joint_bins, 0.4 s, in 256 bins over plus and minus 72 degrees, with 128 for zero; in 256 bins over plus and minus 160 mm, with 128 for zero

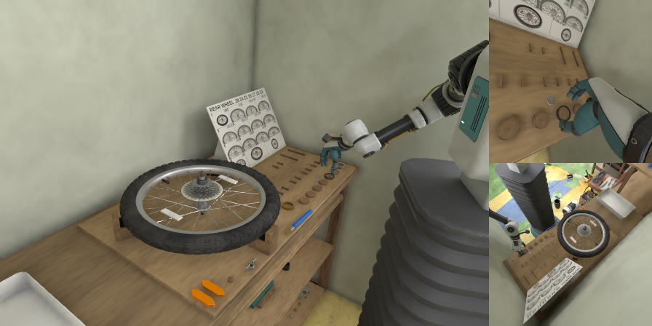R joints -40 62 98 8 -51 102, 262 -591 846, 1 -1 -100, 45 -89 1, 52, tips 15 13 124, 24 80 125, 7 80 125, -10 40 66, -21 39 60. Torso joints 444. Base. Camera 392 701 1477, 15 -88 -45, -98 -19 4

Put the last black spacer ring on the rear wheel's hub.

127 128 127 128 128 129 137 128 128 128 128 128 128 128 128 128 128 128 128 128 128 128 128 128 128 128
